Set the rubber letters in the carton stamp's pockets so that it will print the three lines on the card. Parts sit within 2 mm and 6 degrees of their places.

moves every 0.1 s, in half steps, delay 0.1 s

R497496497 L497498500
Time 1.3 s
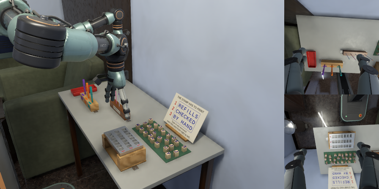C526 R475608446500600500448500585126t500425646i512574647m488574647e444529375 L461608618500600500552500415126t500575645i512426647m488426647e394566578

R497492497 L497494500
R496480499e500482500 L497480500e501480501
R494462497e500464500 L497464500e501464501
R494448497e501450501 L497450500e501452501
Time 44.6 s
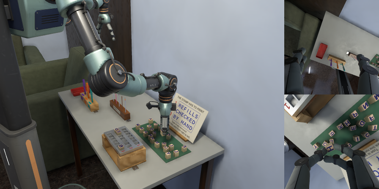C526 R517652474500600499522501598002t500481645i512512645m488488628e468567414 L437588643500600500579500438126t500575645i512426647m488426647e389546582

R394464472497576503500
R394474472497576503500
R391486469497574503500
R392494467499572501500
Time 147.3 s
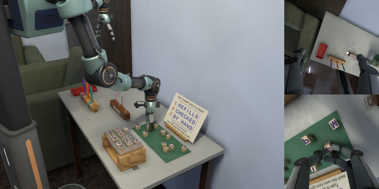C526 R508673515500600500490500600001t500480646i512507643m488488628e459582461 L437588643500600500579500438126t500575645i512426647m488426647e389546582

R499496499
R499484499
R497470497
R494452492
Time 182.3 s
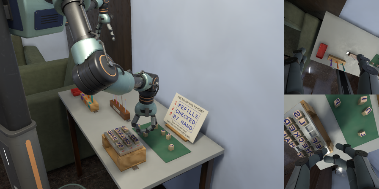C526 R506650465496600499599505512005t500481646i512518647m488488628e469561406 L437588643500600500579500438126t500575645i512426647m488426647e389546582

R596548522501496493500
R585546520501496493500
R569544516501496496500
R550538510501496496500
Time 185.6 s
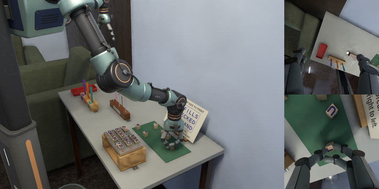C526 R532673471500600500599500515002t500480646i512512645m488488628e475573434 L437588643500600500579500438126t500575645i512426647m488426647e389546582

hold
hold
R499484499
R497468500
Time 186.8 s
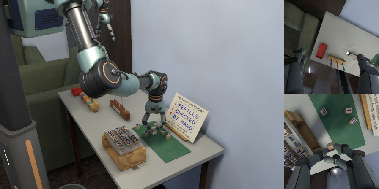C526 R506649473498600500599502513002t500482645i512513645m488488628e465565409 L437588643500600500579500438126t500575645i512426647m488426647e389546582

R400474507499502504500
R408490506499502504500
R425500505500502503500
R444508503500502503500
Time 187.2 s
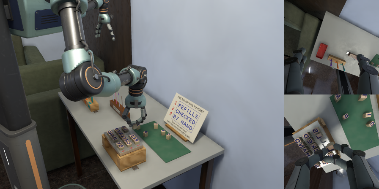C526 R486646474496600499599504511002t500482645i512513645m488488628e451567407 L437588643500600500579500438126t500575645i512426647m488426647e389546582

R470514500
R489516501
R497510500
hold
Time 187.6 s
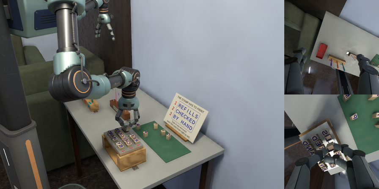C526 R482648474495600499599505511002t500482645i512513645m488488628e446569408 L437588643500600500579500438126t500575645i512426647m488426647e389546582

hold
hold
R499498499
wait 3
R499504499499498501500
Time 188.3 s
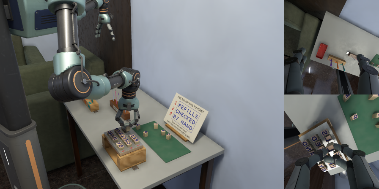C526 R482649474495600499599505511002t500482645i512513645m488488628e446569408 L437588643500600500579500438126t500575645i512426647m488426647e389546582

R499510499497498503500
R499514499
R499516499499500501500
R497518500
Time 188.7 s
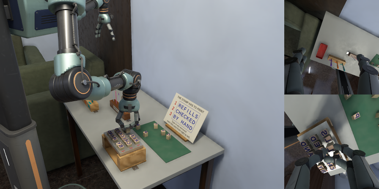C526 R482652474493600498599507512002t500482645i512513645m488488628e446571411 L437588643500600500579500438126t500575645i512426647m488426647e389546582

R499518499
R499514499
R499510499
R499504499
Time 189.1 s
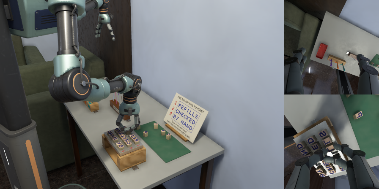C526 R482655474493600497599507512002t500482645i512513645m488488628e444572412 L437588643500600500579500438126t500575645i512426647m488426647e389546582

hold
hold
Rt500498500i500503499
hold
hold
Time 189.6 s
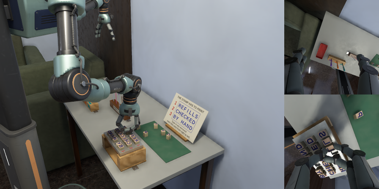C526 R482655474493600497599507512003t500481645i512514645m488488628e444572412 L437588643500600500579500438126t500575645i512426647m488426647e389546582

Ri500504500
Rt500501501i500503501
Ri500502501
Rt500501500
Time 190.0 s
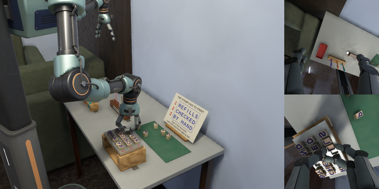C526 R482655474493600497599507512005t500480646i512518645m488488628e444572412 L437588643500600500579500438126t500575645i512426647m488426647e389546582

hold
hold
hold
hold
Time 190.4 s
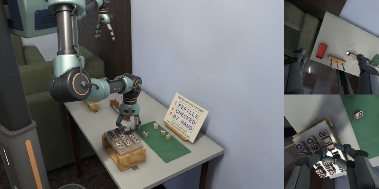C526 R482655474493600497599507512005t500481646i512518646m488488628e444572412 L437588643500600500579500438126t500575645i512426647m488426647e389546582

R497486500
R499474501i500500501
R507466504
R520466510501504499500
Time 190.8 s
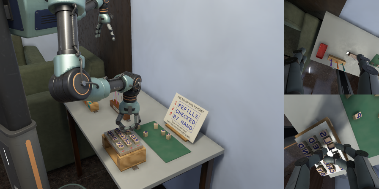C526 R482652475493600498599507512005t500481646i512518646m488488628e446571411 L437588643500600500579500438126t500575645i512426647m488426647e389546582

R542480525501508499500
R564498539500512497500
R579516550500516497500
R586530553501516496500
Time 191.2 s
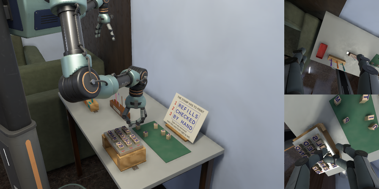C526 R493649481495600498600505505005t500481646i512518647m488488628e455574419 L437588643500600500579500438126t500575645i512426647m488426647e389546582

R588538555503518494500
R582540549501518493500
R575538546501516493500
R569536543501516496500
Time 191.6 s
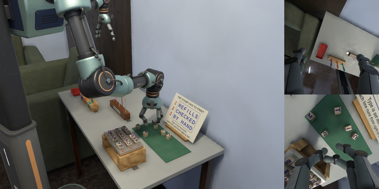C526 R513658493498600500600502491005t500481646i512518647m488488628e464579438 L437588644500600500579500438126t500575645i512426647m488426647e389546582

R554532533501514496500
R540528525501510496500
R518522510
R503516503
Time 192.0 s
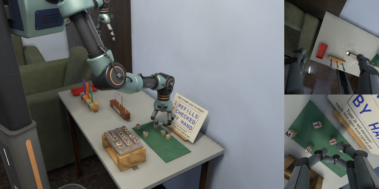C526 R524666500500600500598500483005t500481646i512518647m488488628e469579449 L438588644500600500579500438126t500575645i512426647m488426647e389546582

R497508497
hold
hold
hold
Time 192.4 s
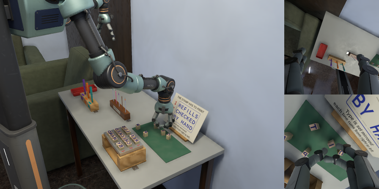C526 R524667500500600500598500483005t500481646i512518647m488488628e469579450 L437588643500600500579500438126t500575645i512426647m488426647e389546582

hold
R500502500500504500500
R500510500500506500500
R500518500
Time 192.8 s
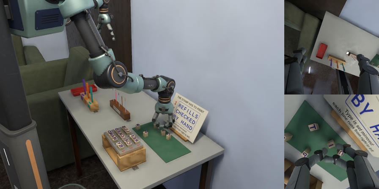C526 R524669500500600500598500480005t500481646i512518647m488488628e469579451 L437588643500600500579500438126t500575645i512426647m488426647e389546582

R499522499
R499518499
R500510500
hold
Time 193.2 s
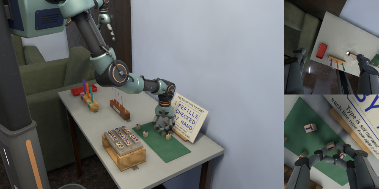C526 R524673500500600500598500480005t500481646i512518647m488488628e470578453 L437588643500600500579500438126t500575645i512426647m488426647e389546582

R499500499
hold
hold
Ri500497501
Ri500493498
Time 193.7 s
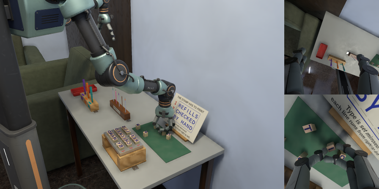C526 R524673500500600500598500480005t500481646i512518647m488488628e470578454 L437588643500600500579500438126t500575645i512426647m488426647e389546582

Ri500493498
Ri500493498
Ri500493497
Ri500493497
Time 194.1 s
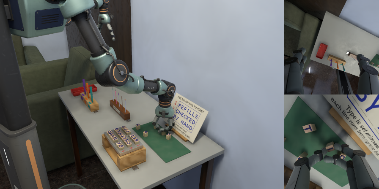C526 R524673500500600500598500480003t500480646i512512645m488488628e470578454 L437588643500600500579500438126t500575645i512426647m488426647e389546582

Rt500503499
Rt500505498
Rt500506498
Rt500507497
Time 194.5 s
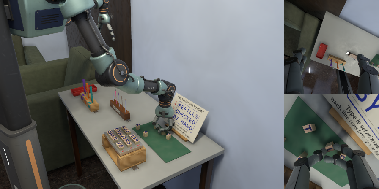C526 R524673500500600500598500480002t500480645i512511645m488488628e470578454 L437588643500600500579500438126t500575645i512426647m488426647e389546582

hold
hold
R499484499
R499468499
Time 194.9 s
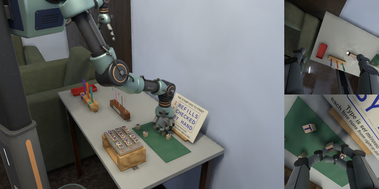C526 R524672500500600500598500480002t500481645i512512645m488488628e470578453 L437588643500600500579500438126t500575645i512426647m488426647e389546582

R493450493
R482438487500496500500
R462440471499492501500
R438444455500488503500
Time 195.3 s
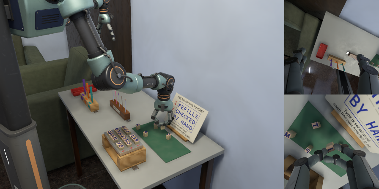C526 R520660497500600500599500483002t500482645i512512645m488488628e467579442 L437588643500600500579500438126t500575645i512426647m488426647e389546582

R425448443500486503500
R416450438500484503500
R415452437500482506500
R415456437499480507500
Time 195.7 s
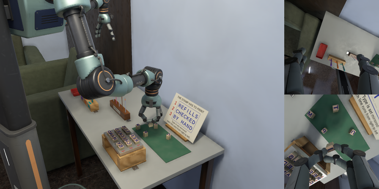C526 R503649484498600500600502495002t500482645i512512645m488488628e460573420 L437588643500600500579500438126t500575645i512426647m488426647e389546582

R420470442499482504500
R428484446499484504500
R442498456499486504500
R457508470500488503500
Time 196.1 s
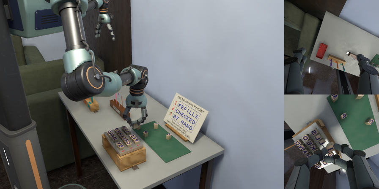C526 R488646472495600499600505508002t500482645i512512645m488488628e454565405 L437588643500600500579500438126t500575645i512426647m488426647e389546582

R477514484
R490516493499498501500
R499510499
hold
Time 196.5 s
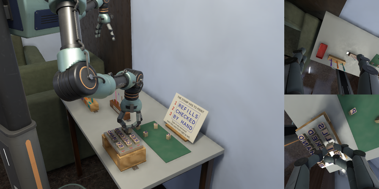C526 R485649470494600498599506511002t500482645i512512645m488488628e451566405 L437588643500600500579500438126t500575645i512426647m488426647e389546582

R499498499
hold
hold
hold
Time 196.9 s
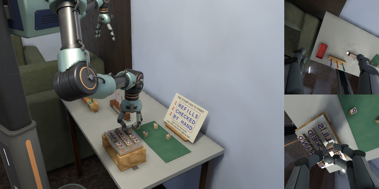C526 R485649470494600498599506511002t500482645i512512645m488488628e451566405 L437588643500600500579500438126t500575645i512426647m488426647e389546582

hold
R500504500500496500500
R500508500500494500500
R499512499
R499516499
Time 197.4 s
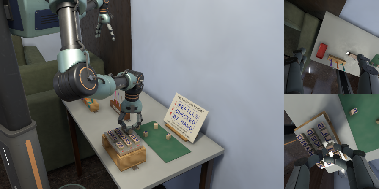C526 R485650470494600498599506513002t500482645i512512645m488488628e451567406 L437588643500600500579500438126t500575645i512426647m488426647e389546582

R497518500
R497518500
R499514499
R499510499
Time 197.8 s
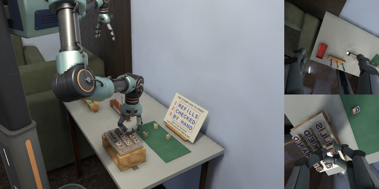C526 R485654470494600498599506514002t500482645i512512645m488488628e449568408 L437588643500600500579500438126t500575645i512426647m488426647e389546582

R499504499
R499500499
hold
hold
Rt500499502i500503500
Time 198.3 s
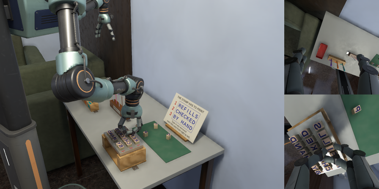C526 R485655470494600498599506514002t500482645i512512645m488488628e448569408 L437588643500600500579500438126t500575645i512426647m488426647e389546582

Ri500503499
Ri500503499
Rt500501501i500504500
Rt500502500
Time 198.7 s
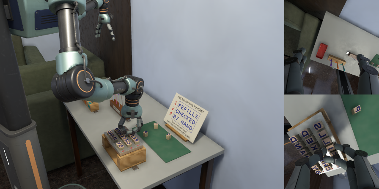C526 R485655470494600498599506514004t500481647i512516644m488488628e448569408 L437588643500600500579500438126t500575645i512426647m488426647e389546582

Rt500501499i500501501
Rt500500499
Rt500497499
Rt500496499
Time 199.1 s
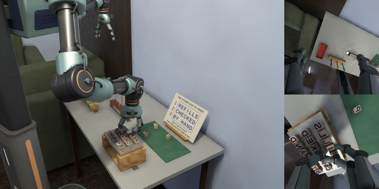C526 R485655470494600498599506514005t500480646i512517645m488488628e448569408 L437588643500600500579500438126t500575645i512426647m488426647e389546582

Rt500499499
Rt500502500
Rt500504500
Rt500502500
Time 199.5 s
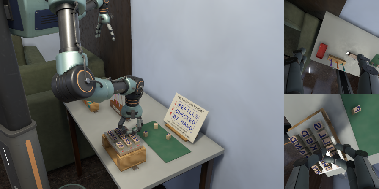C526 R485655470494600498599506514005t500480645i512517645m488488628e448569408 L437588643500600500579500438126t500575645i512426647m488426647e389546582

Rt500502500
hold
Rt500502500
R499490499503500497500
R497480500503500494500t500502499
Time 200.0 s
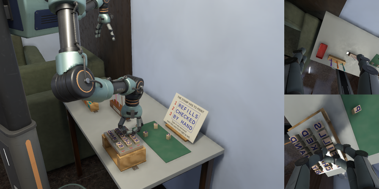C526 R485655470495600499599505514004t500482646i512517645m488488628e448568407 L437588643500600500579500438126t500575645i512426647m488426647e389546582

R497472500503500494500
R499468499503500494500t500499500i500500501
R497472497501500496500
R499482499501500496500
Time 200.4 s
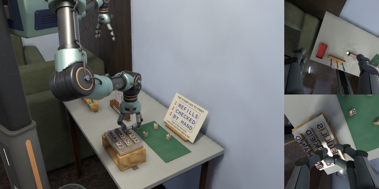C526 R485649470499600500599501514004t500481645i512518646m488488628e449565403 L437588643500600500579500438126t500575645i512426647m488426647e389546582

R499492499
hold
hold
R497484500500490500500t500497500i500504500m500525516
R496464499500480500500t500488500i500512500m500537516
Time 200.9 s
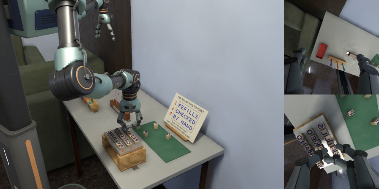C526 R485648470500600500599500515005t500481645i512517646m488489629e450564402 L437588643500600500579500438126t500575645i512426647m488426647e389546582

R484442494499474499500t500480500i500520500m500541514
R471426490500470500500t500481500i500520500m500533506
R464428486500470500500t500487500m500522503
R464444486500470500500
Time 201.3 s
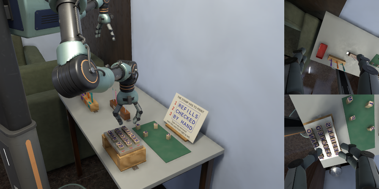C526 R481634469500600500594500535056t500462646i512537646m488533646e457554394 L437588643500600500579500438126t500575645i512426647m488426647e389546582

R472460489500474500500m500505500
R481474494500478500500
R491488498500488500500
hold
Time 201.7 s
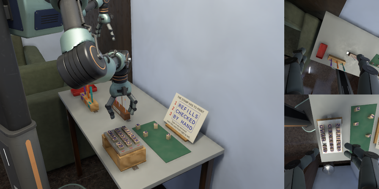C526 R476627467501600500586499551066t500458646i512541646m488541647e461548391 L437588643500600500579500438126t500575645i512426647m488426647e389546582

hold
hold
hold
hold
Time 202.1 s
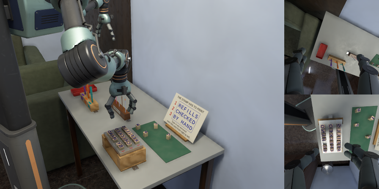C526 R476627467500600500586499551066t500458646i512541646m488541647e462548391 L437588643500600500579500438126t500575645i512426647m488426647e389546582

hold
hold
hold
hold
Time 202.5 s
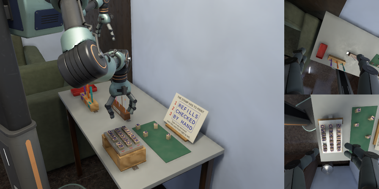C526 R476627467500600500586499551066t500458646i512541646m488541647e462548391 L437588643500600500579500438126t500575645i512426647m488426647e389546582

hold
hold
hold
hold
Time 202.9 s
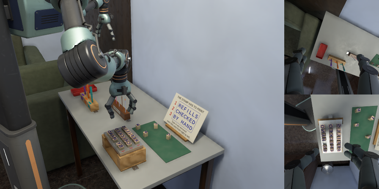C526 R476627467500600500586499551066t500458646i512541646m488541647e462548391 L437588643500600500579500438126t500575645i512426647m488426647e389546582

done
